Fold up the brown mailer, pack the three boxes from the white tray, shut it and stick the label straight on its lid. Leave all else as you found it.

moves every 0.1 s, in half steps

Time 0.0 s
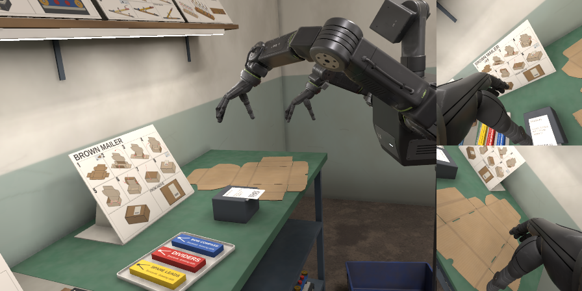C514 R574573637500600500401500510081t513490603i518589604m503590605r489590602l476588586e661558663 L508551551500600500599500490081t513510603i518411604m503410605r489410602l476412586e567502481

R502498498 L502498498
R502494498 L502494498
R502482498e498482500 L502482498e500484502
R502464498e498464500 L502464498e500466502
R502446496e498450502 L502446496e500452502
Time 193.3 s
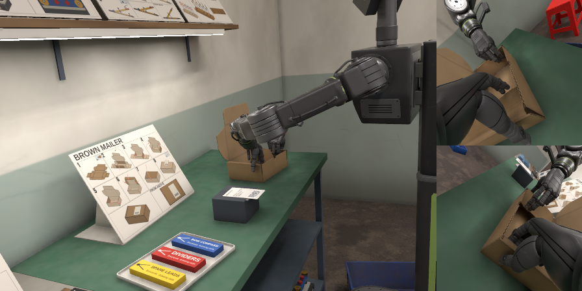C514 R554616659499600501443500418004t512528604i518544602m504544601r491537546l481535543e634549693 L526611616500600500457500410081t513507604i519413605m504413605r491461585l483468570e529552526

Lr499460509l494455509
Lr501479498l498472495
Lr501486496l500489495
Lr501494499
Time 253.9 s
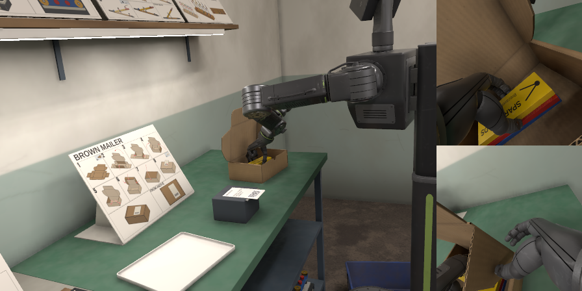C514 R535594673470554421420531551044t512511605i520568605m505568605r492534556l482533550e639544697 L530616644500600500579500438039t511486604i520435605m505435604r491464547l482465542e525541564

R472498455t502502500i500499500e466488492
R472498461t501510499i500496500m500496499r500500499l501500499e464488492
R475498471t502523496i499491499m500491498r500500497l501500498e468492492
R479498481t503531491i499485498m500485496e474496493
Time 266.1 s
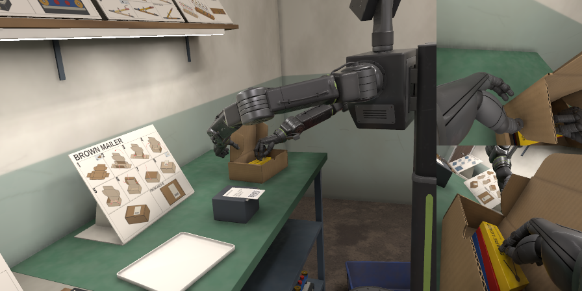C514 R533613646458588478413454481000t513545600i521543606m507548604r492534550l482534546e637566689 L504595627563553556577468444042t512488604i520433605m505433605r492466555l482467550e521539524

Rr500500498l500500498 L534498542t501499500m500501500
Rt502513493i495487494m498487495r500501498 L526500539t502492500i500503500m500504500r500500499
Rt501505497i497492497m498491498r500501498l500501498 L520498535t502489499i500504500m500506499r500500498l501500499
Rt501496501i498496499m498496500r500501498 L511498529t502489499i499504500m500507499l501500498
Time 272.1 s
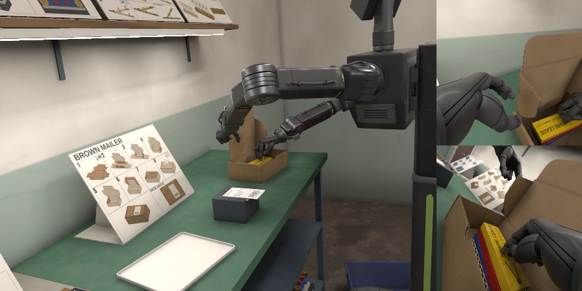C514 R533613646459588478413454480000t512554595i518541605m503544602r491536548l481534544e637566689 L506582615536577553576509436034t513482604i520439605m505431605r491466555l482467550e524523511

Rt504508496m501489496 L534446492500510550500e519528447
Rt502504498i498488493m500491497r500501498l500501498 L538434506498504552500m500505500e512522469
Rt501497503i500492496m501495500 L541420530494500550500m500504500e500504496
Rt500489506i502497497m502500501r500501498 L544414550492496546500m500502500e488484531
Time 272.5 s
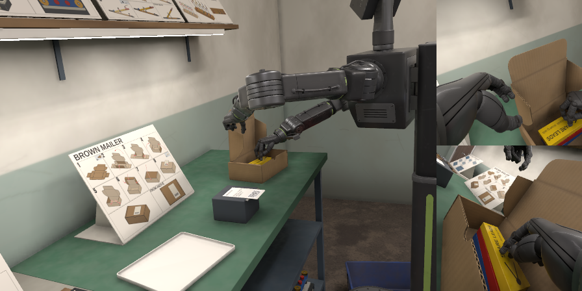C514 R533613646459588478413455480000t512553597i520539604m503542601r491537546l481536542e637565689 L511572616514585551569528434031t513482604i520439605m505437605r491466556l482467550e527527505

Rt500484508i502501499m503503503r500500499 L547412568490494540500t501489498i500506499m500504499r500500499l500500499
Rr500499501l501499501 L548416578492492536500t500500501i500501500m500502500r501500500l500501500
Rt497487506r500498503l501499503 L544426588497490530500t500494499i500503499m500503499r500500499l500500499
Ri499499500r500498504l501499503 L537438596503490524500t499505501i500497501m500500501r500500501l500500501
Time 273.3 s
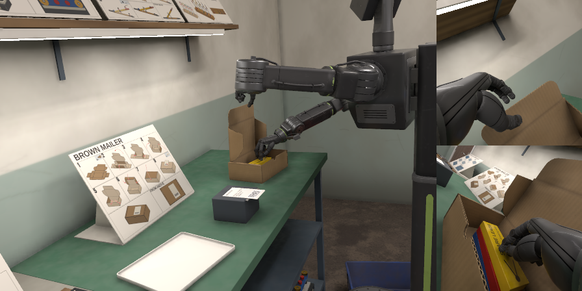C514 R533613646459589478413455481000t514548600i522541604m505544601r492535550l482534546e637566689 L521552645485585551565548440029t512481604i520440606m505439605r491466556l482467551e521519535

Rt496490504 L483496565e501506562
L476502543504498504500
Rt496490503i500499500 L481504523502500502500
hold
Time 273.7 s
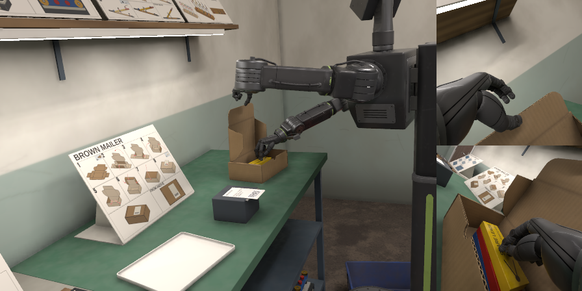C514 R533613646459588478413455481000t514548601i522541604m505544601r492535550l482534546e637566689 L518552652483583553564550442030t512482604i520439606m505439605r491466556l482467551e521519543

Rm500502504
hold
hold
Ri501500500
hold
Rt496490503 L498502500
Rm499502503
L498502500
Rm499502504
Rt497491503m500502504
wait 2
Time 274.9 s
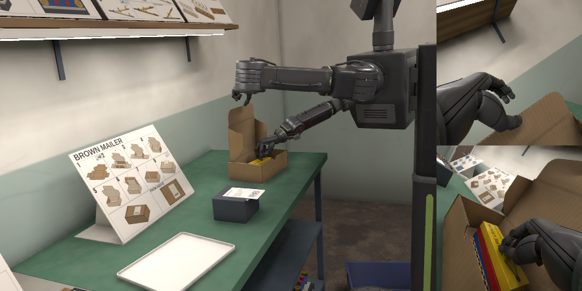C514 R533613646459588478413455480000t513545600i523541604m504544601r492535550l482534546e637566689 L518552653483583553564550442030t512482604i520439606m505439605r491466556l482467551e521520543

L506508496t500499500i500501500
Ri500499500 L512516491t501495499i500503499m500503499r500500499l500500499
L510526490t500498500i500503500m500502500
L504532494i500501500m500501500
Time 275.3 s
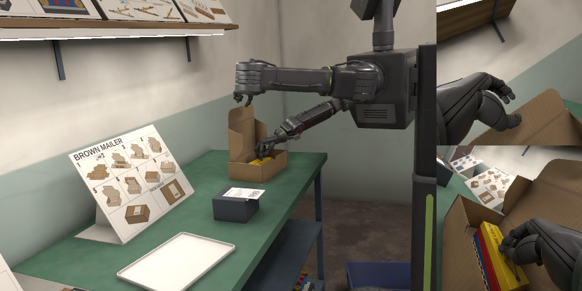C514 R533613646459588478413455480000t513544600i523541604m504544602r492535550l482534546e637566689 L519554652483583553564550442025t513479604i520442605m505441605r491466555l482467550e521521542

L500534500t500495500i500503500m500502500r500500499l501500499
L498534502t500497500i500504500m500504500r500500501l501500500
L498526502t500496500i500505500m500505500r500500501
L498518500t500497500i500505500m500504500
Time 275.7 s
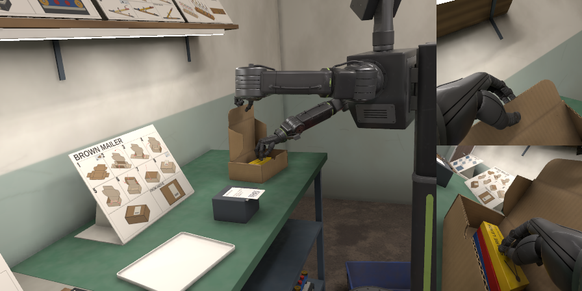C514 R533613646459588478413455480000t513544600i523541604m504544602r492535550l482534546e637565689 L519558652483583553564550442020t513476604i520444605m505444605r491466555l482467550e520525543

Rm499503504 L500510500i500505500m500505500
Rt498492503i499500500 Lt500497500i500506500m500505500
Lt500497500i500506500m500505500
Lt500497500i500506500m500505500
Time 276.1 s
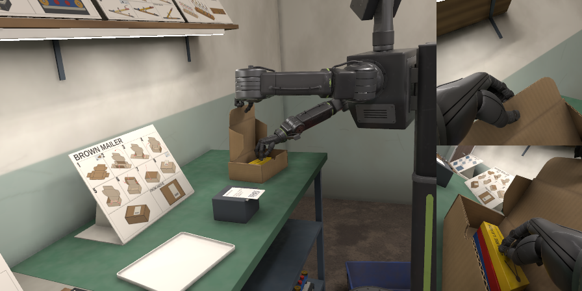C514 R533613646459588478413455480000t513544601i522541604m503544602r492535550l482534546e637566689 L519560652483583553564550442010t513473604i520451606m505450605r491466556l482467550e520526543

Lt500497500i500501499m500505500
Lt500496500m500505500
Lm500505500
Ri500499499 Lt500496500i500499500
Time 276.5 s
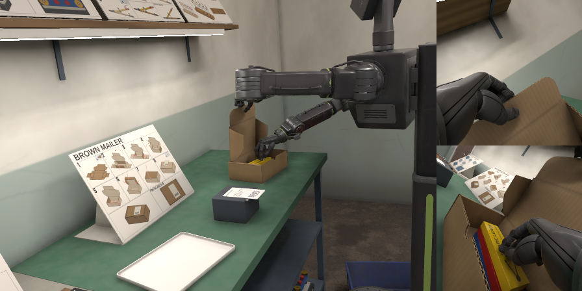C514 R534613646459588478413455480000t513543601i522542604m503545602r492535550l482534546e637566689 L519560652483583553564550442004t513470604i520452605m505455605r491466556l482467550e520526543

L498500500t500499500i500501500m500501500
Rt499498500i498496498m500499502r500500501l500500501 Lt500495498i499503499m500502498r500500499
R502524500t501510495i496491497m500494500 L494500502502500504500t501491496i499505498m499505496r500500497l500500498
R502520500t503519487i494487494m501489496r500500499l500500499 L490502508506500510500t501489495i499505498
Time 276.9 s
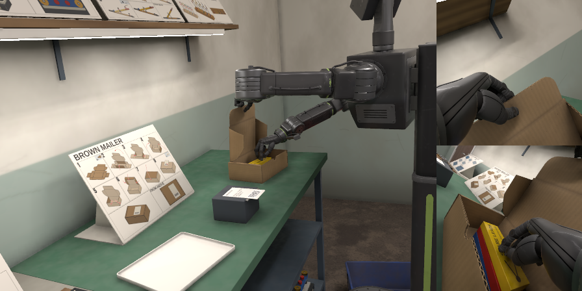C514 R533613646459588478413455480000t513545600i523541604m503544602r492535551l482534546e637566689 L519560652483583553564551442001t513468604i520452605m505456605r492466555l482467549e520526543

Rt503518489r500500498 L496504502511500519500t500490496m499505497l501500498e498520498
R504520500i495488494 L510508490517500525500r500500498l501500498
Rt504510494i497486493r500500498l500501498 L517508487515500521500i499505499r500500498
Rr500501498 Lr500500498l500500498
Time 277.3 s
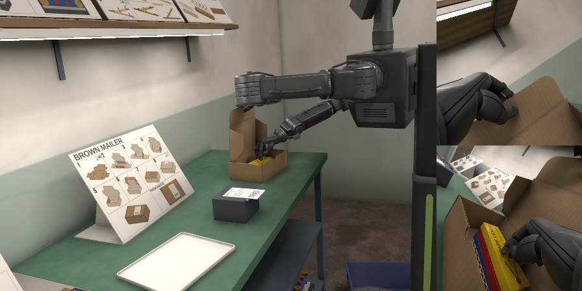C514 R533613646459589478413455480000t511552596i518540604m502542601r492535549l482534544e637565689 L520561651473576560557562447000t514466603i520451605m504457605r492466552l483467547e520530542

hold
Rt504509495r500501498l500501499 Lt499492498i499507498r500500498l500500498
Rt503501500i499492496m502496499r500501498l500501498
R500500500500500500500t501493504i501496498m503499501 L500500500
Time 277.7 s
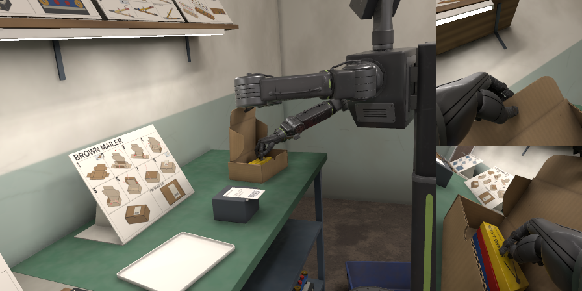C514 R533613646459589478413455481000t513552597i521538603m503541601r492536546l481536542e637565689 L520561651472575560556564447000t514466604i520452606m504457605r492466550l482467545e520531542

Rt500485507i501501500m503503503r500501498 Lr500499498l500499499
Rt498486507i500502500r499500500l500500501
Rm501504503r500499502l501499502
Ri500501500r500499504l501498503
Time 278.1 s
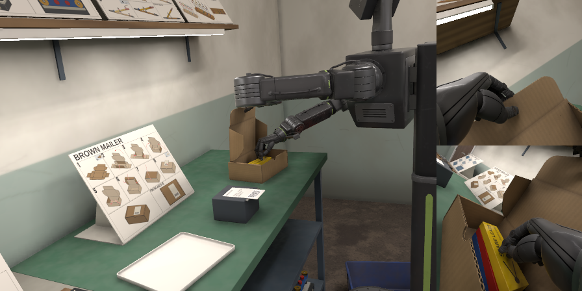C514 R533612646459589478413455480000t514549599i521540603m505540601r492536547l482535543e637565689 L520561651472575560556564447000t514467604i520452606m504457605r492466548l482466544e520531542

Rr500499503
R504510500498500498500t496489504m500504503r500499502l500499502 L494500506496500494500t498492497r500499499l500499499
R508522500498502496500i501501501r500499502 L485496511491500486500
R508524502l500500501 L492500506494500492500
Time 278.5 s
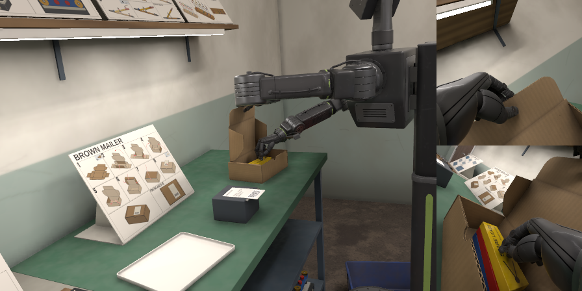C514 R533613646459589478413455481000t514549599i522540604m505542602r492535550l482534545e637565689 L519560652475577558559560446000t513467604i520452605m504457605r492465547l482465543e520530542

R508524500t496489504r500500501 L512506493506500508500
L529516479517500525500
R504522500498500496500 L539526474524500535500e501560488
Rm500502503 L541538472526500539500e504568494
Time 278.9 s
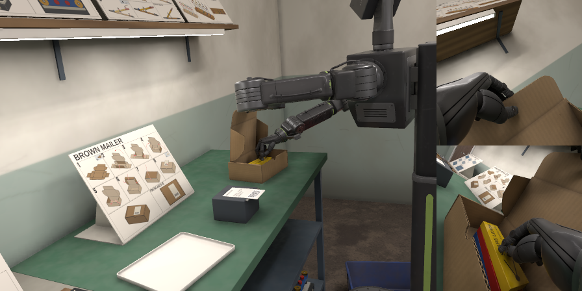C514 R534613646459589478413455481000t514548599i522541604m505543602r492535551l482534546e638565689 L523562649466568564551571451000t514465603i521451606m504456605r492465547l482465543e520534541

L539548474528500539500e508572500
Ri501500500 L533554480528500539500t497495498i498508496r499499499e512584499
Rm500501503 L527562485528502539500t500494498i498507497e518598497
L516570491526502537500e524604495
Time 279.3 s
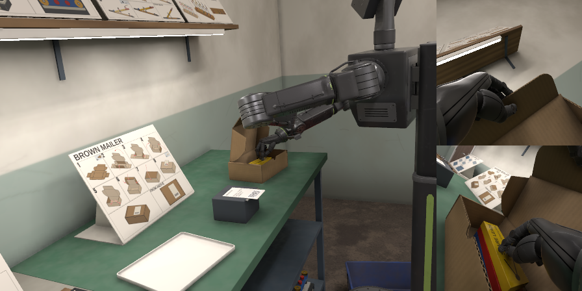C514 R534613646459589478413455481000t514548600i523541604m504544602r492535551l482534546e638565689 L528566645453550572534586463000t514462602i521449606m504453606r491464546l482465543e521545541

L508572496526502535500e530606493
Rt496490503 L504558498523502531500e528586495
L504542498517502525500t500494497i499505498e524564497
L502528500511502517500t501492496i499504499e516540499
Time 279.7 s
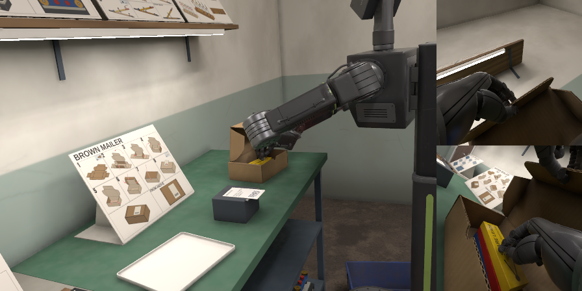C514 R534613646459589478413455481000t514547599i522540604m504544602r492535551l482534546e638565689 L529574645446530578516596475001t513465603i520452605m504452606r491464547l482465543e526560540

Li499503499
Ri501500501 L498512502502500502500
hold
hold
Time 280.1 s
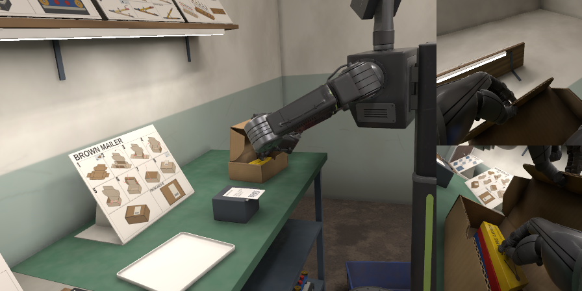C514 R534613646459589478413455481000t514546600i523541605m504544602r492535551l482534546e638565689 L529575645445526579513596477001t513465603i520452605m504451606r491464547l482465543e527562540

hold
R510508498 L498508502498500496500t500494498i500502500m500507498
R520492495m500502504 L498508500496500494500t500499500i500501500m500502500e504510490
R542468492 L502510496494500492500t500501500i500499500m500499500e507514484
R564444493 L508512492492502490500t500500499i500501499m500501499e509518482
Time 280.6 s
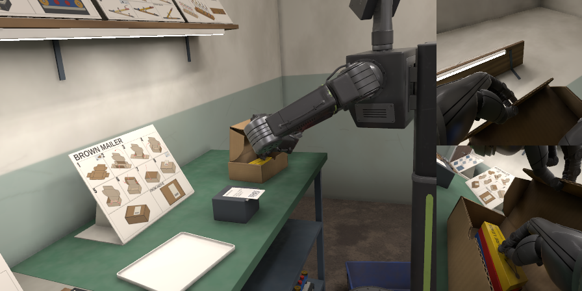C514 R536612646460589478412456481000t513544600i523541605m504544605r492535551l482534546e640565690 L529576645445529579515596476004t513466603i520450606m505448607r491464547l482465543e527564539

R588432508 L512512491492500490500t500501500i500501499m500502499e509516482
R603436529 L515512489493500488500t501500500e509516484
R605452557 L512514491493500488500t500504500i499497499m500500498e507512486
R598468579 L512516491491500488500t500504501i499497500r500500501l500500501
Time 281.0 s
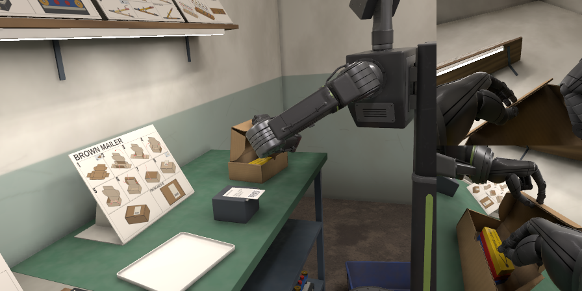C514 R551601649460589478412456481000t513543601i523540605m504544605r492535551l482534546e655557695 L531578643447535577521594472009t514467603i520448605m505444608r491464547l482465543e528566536

R576478584 L510514492492500490500t500512501i499491500m500496497
R556486579498498498500 L508512492492500492500t500510501i500491500m500498497r500502505l501502504
R539488572498496500500 L508512494494500492500t499506501i500494500m500502497r500501503l500501503
R517490573498496500500 L508510492494500492500t499505500i500493499m501502497r500502505l501501505
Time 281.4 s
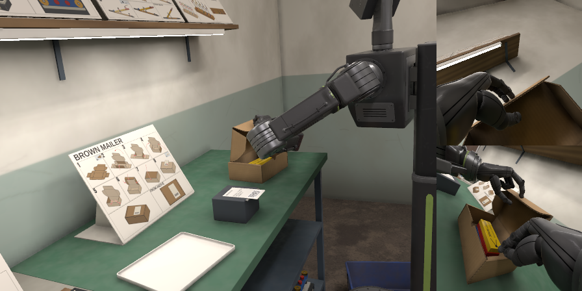C514 R562599662461589477412456480000t513543601i523540605m504544605r492535551l482534546e664542698 L533580642449540576526591469028t513478604i520439605m505436605r491465550l482467546e529567535

R496488580500494500500e435362509 L508510492494500492500t499505500i500494500m501503498r500501504
R480488585502490500500t497494502e418382500 L508512492494500492500t500504500i500498500m501505498r500501504l501501503
R460486590504484500500e402414491 L508512492494502492500t500505500i500499501m500503499l500500501
R434486591502476500500e387450485 L510514490492502490500t500504500i500502500l500500501
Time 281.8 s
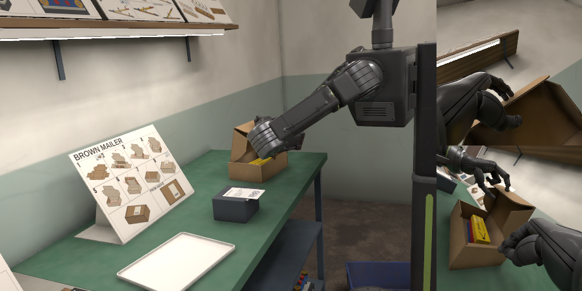C514 R560598673461588475414455477000t513543601i522540605m504544605r492535551l482534546e653523699 L534581641450544575529590467035t512482604i520434605m506434604r491466554l482467549e529566534

R408488584504468502500e369488478 L510514490493500488500t500506500i500499500m500502499
R389490565504462504500e361526471 L510514490493500488500t500503500i501500500m500504500
R380496534504460508500e367562466 L512516491492500490500t500506500i500496500m500502500
R380500504504458510500e372584456 L512516491494500492500t500502500i500498500m500505500e500500498
